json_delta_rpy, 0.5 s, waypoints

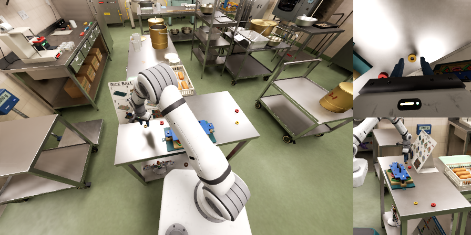R 486 406 33, 0 0 -100, 26 96 0, 44. Camera -1 154 735, 62 3 -78, 5 -100 0

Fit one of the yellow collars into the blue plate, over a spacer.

{"arm": {"position": {"x": -0.7, "y": -0.3, "z": -18.1}}}
